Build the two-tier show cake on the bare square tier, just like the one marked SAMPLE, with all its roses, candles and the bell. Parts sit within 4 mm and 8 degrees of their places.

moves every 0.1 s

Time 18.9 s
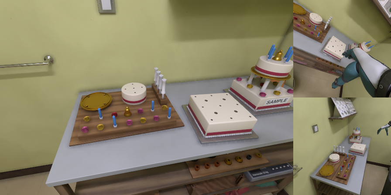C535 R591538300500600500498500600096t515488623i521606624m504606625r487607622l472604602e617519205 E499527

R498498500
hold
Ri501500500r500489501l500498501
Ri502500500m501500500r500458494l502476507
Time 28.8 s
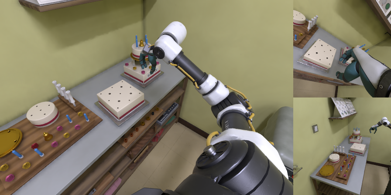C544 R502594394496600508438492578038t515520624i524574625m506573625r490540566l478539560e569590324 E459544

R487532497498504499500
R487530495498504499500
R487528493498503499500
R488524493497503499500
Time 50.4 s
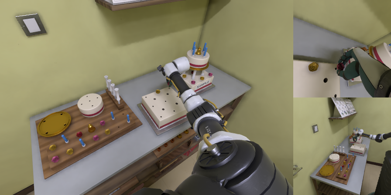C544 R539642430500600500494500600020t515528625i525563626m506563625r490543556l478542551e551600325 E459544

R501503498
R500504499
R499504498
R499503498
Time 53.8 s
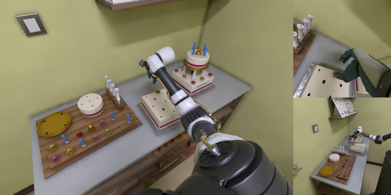C544 R510624417500600501470499595039t515519624i524574626m506574625r490540566l479539560e546604323 E459544

R451497469500487500500
R452499467499487501500
R453502465499486501500
R455505463499486500500
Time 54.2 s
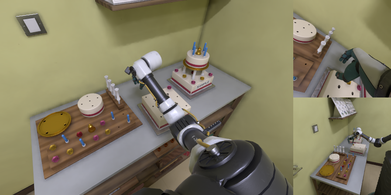C544 R488625403499600501450499587039t515519624i524574626m506574625r490540566l479539560e536611319 E459544

R457507462500487500500
R458510461500487500500
R460513460499487500500
R463517459499487500500
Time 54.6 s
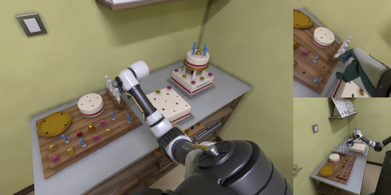C544 R473629389500600500437500577039t515519624i524574626m506574625r490540566l479539560e525618310 E459544

R466522460500488500500
R472529466500490500500
R480531474500493500500
R489522485
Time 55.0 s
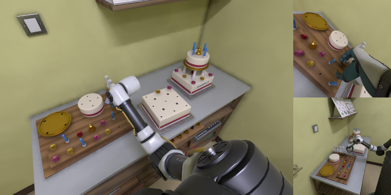C544 R461642375500600500426500567039t515519624i524574626m506574625r490540566l479539560e518625299 E459544

R496509493
hold
hold
hold
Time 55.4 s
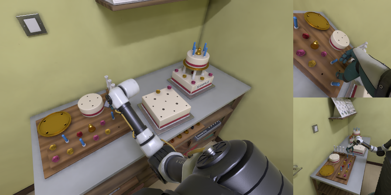C544 R461643375500600500426500567039t515519624i524574626m506574625r490540566l479539560e517626297 E459544

R500498499500499500500 B499503500
B496512500
R499498497500500500500 B493525500
B490535500
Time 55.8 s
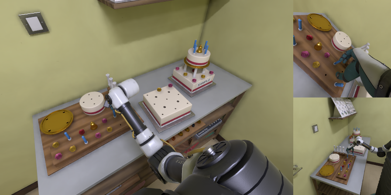C545 R460644373500600499426500567039t515519624i524574626m506574625r490540566l479539560e516626296 E459544

B488539500
B488537501
R502499501 B491529501
B496516500
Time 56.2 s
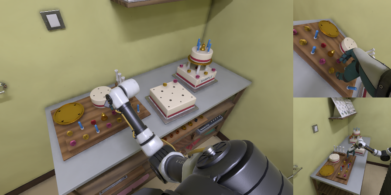C544 R461643375500600500426500567039t515519624i524574626m506574625r490540566l479539560e519626299 E459544

hold
hold
hold
hold
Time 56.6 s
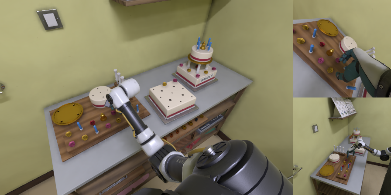C545 R461644374500600499426500567039t515519624i524574626m506574625r490540566l479539560e517626296 E459544

hold
R497496495
hold
hold
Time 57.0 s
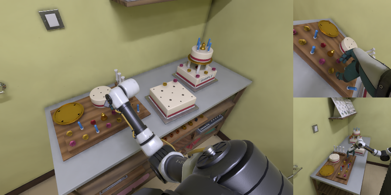C544 R461643375500600500426500567039t515519624i524574626m506574625r490540566l479539560e517626297 E459544

R501500500
R500502498
R499507496
R499515496
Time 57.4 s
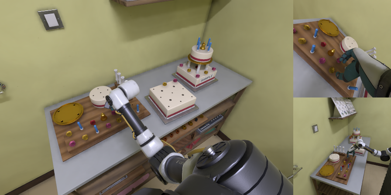C544 R461646374500600500426500567039t515519624i524574626m506574625r490540566l479539560e517626296 E459544

R499523497
R500530499
R500533499
R500528499
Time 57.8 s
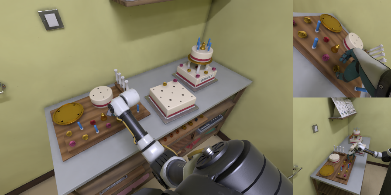C544 R461658374500600499426500567039t515519624i524574626m506574625r490540566l479539560e518628293 E459544

R500522499
R500515498
R500511498
R500505499
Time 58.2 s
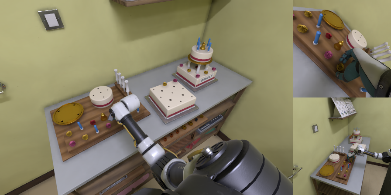C544 R461665374500600500426500567039t515519624i524574626m506574625r490540566l479539560e519629291 E459544

R500501499
hold
Rt500505500i500494500m500496500
hold
Ri500494500m500496500
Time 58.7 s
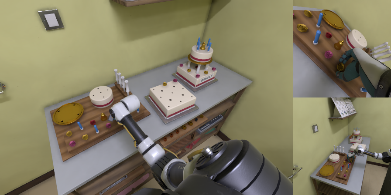C544 R461665374500600500426500567033t516523624i524570626m506571625r490540566l479539560e519629291 E459544

Rt499504500i500494500m500496500
Rt499504500i500494500m500496500
Ri500494500m500496500
Rt500504500i500494500m500496500
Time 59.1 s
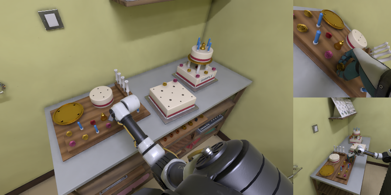C544 R461665374500600500426500567023t515527624i524563626m506566625r490540566l479539560e519629291 E459544

Rt500499500i500498499m500496500
Ri500499499m500496500
Rm500495500
Rt501506499i499497500m500500499
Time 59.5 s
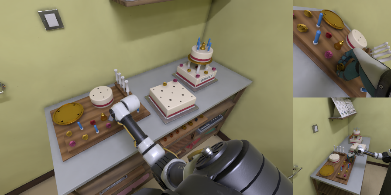C544 R461665374500600500426500567022t514525625i524562625m506563625r490540566l479539560e519629291 E459544

Rt501512498i499494499m500498499r500500498l500500498
R500497499t501511498i499495499r500500497l501500497
R499490499i499494498m500496498
R500480499t501510498r500500497l501501497
